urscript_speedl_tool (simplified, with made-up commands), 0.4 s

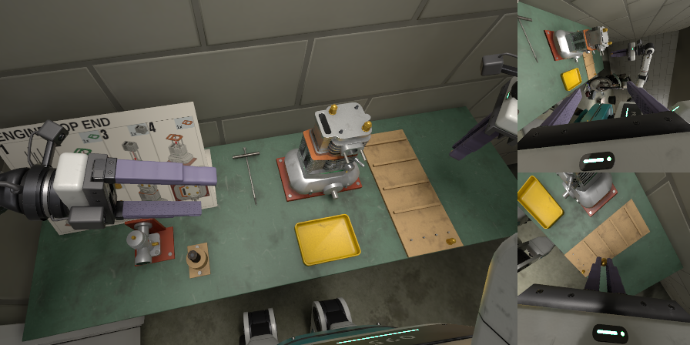R 443 484 296, 0 100 0, 57 0 82, 13. L -85 373 146, 93 34 13, 34 -94 6, 110. Base. Camera 708, 1 90 44, 100 -1 0

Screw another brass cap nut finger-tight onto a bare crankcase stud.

right: speedl(in_tool([0.129, -0.031, -0.152, 0.00, 0.01, -0.68]), a=5)
right: rq_move(255)
left: speedl(in_tool([0.000, 0.000, 0.000, 0.00, 0.00, 0.00]), a=5)
left: rq_move(35)
set_base([0.000, 0.000, 0.000])
